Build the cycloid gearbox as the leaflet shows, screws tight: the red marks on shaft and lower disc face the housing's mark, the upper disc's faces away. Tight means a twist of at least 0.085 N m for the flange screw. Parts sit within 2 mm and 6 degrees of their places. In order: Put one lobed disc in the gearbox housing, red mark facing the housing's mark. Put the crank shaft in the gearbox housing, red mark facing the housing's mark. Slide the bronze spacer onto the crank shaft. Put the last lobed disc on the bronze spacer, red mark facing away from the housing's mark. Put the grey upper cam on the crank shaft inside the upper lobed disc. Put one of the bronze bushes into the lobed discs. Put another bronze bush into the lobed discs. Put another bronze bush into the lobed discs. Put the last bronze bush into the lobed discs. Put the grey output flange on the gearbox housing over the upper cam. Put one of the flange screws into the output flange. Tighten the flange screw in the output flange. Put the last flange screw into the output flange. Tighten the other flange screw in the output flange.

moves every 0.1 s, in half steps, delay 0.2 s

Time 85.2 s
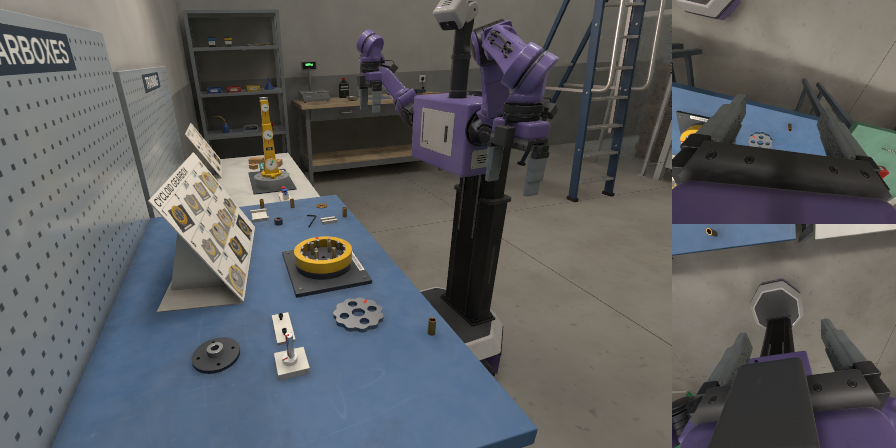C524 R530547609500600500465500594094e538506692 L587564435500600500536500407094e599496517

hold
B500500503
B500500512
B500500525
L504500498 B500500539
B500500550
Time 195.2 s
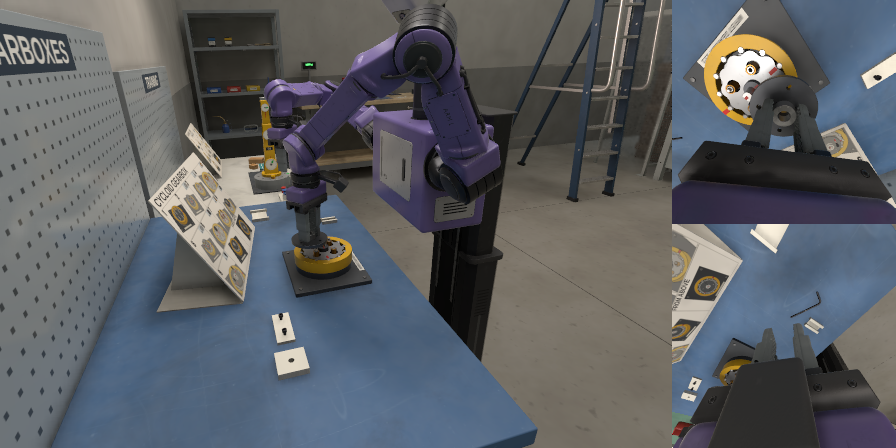C524 R458581540500600500549500587026e496533615 L484600462500600499448499415030e536495420

L511500515e496498507
Le499500502
L500498503500500500500
hold
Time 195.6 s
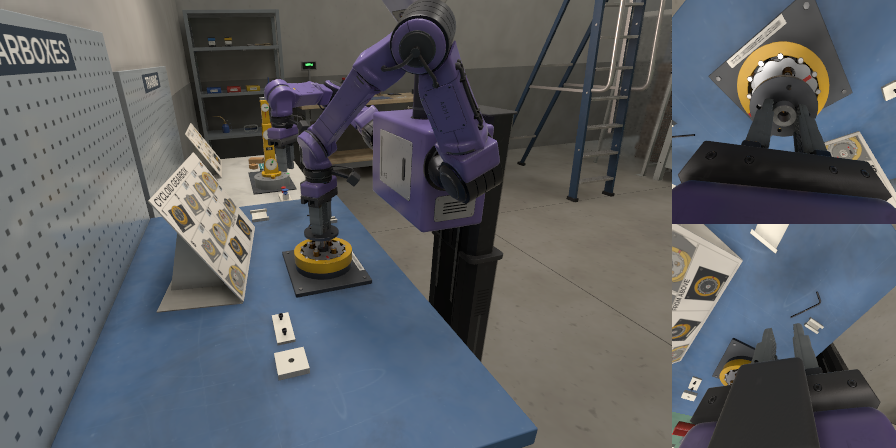C524 R458581540500600500549500587026e496533615 L488601468500600500452500412030e536494422

hold
L501504498
L501510498
L503514497
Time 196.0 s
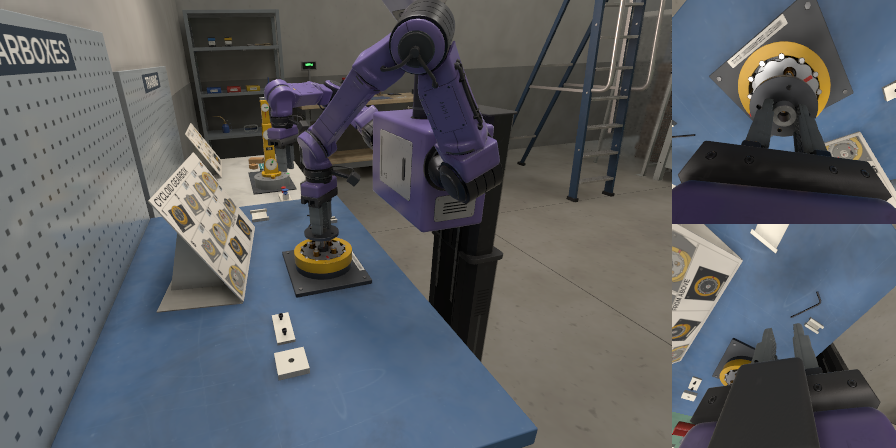C524 R458581540500600500549500587026e496533615 L488601468500600500452500412030e535494422

L503514500
L502518501
L502524501
L500528500
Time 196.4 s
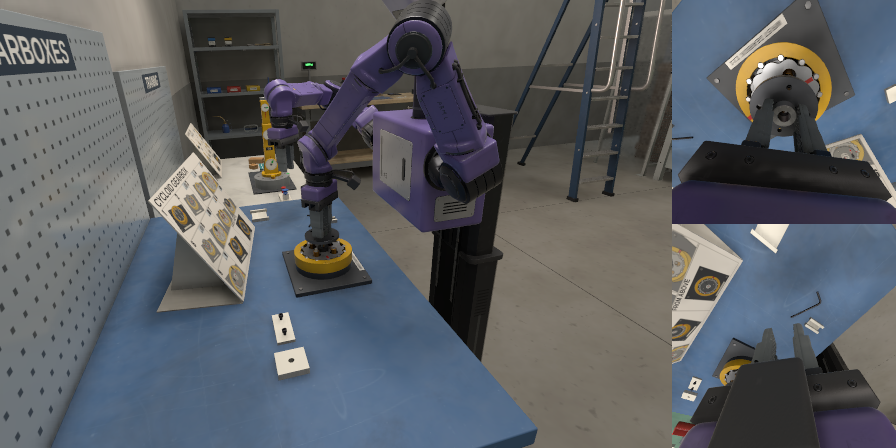C524 R458581540500600500549500587026e496533615 L488604468500600500452500412030e534495423

L500524500
L500514500
hold
L500500500
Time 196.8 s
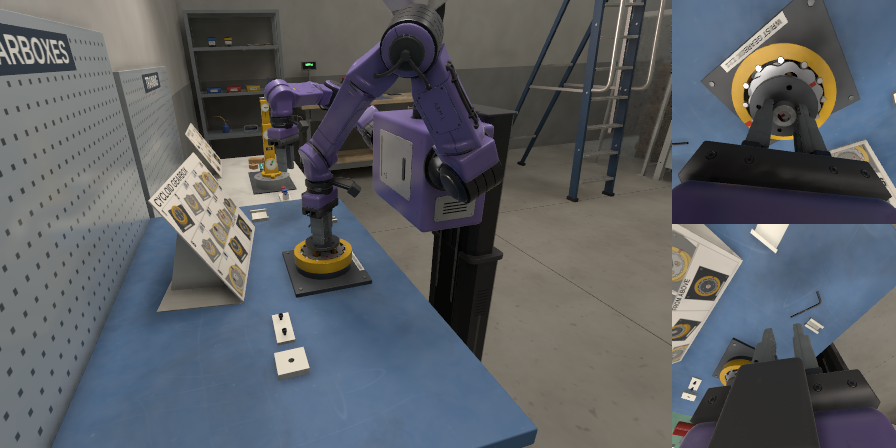C524 R458581540500600500549500587026e496533615 L488609468500600500452500412030e531496425

hold
hold
L500500500500498500515
hold
hold
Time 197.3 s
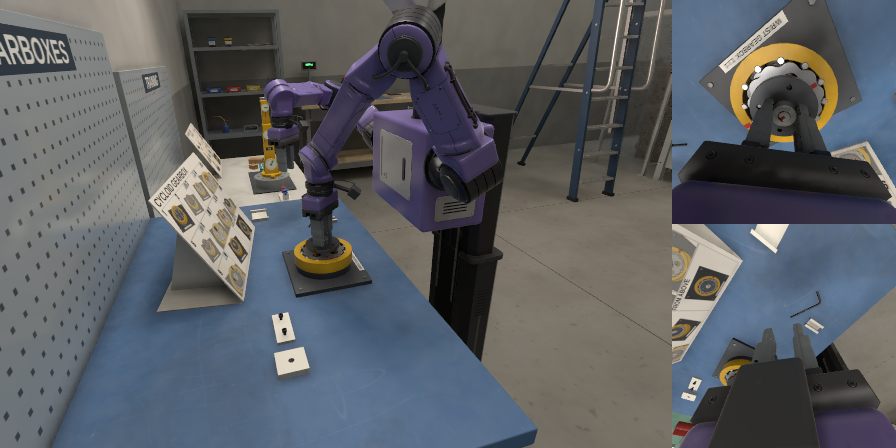C524 R458581540500600500549500587026e496533615 L488609468500600500452500412044e531496425

hold
L500480500
L500444500
L493432474500510500500e541494451
L483456431500526500500e533512421
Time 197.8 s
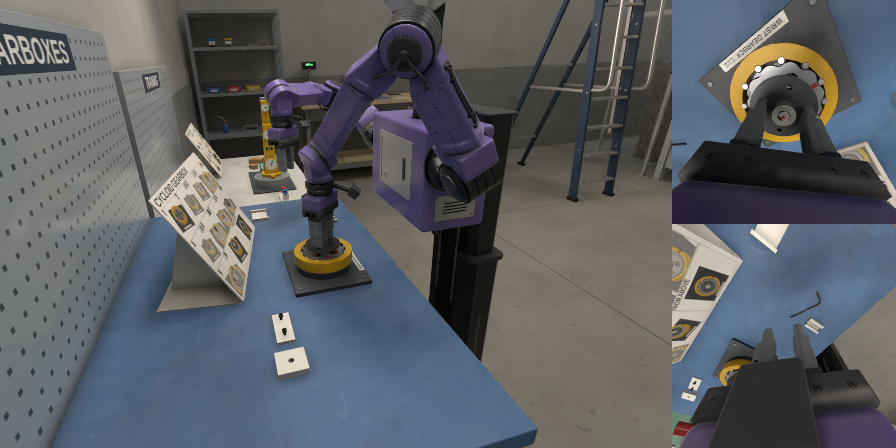C524 R458581540500600500549500587026e496533615 L488607468500600500453500412045e533495424

L472498385500540500500e515534398
L464530360500548500500e505548395
L459542353500550500483e504556396
L461546354498550499500e507564401
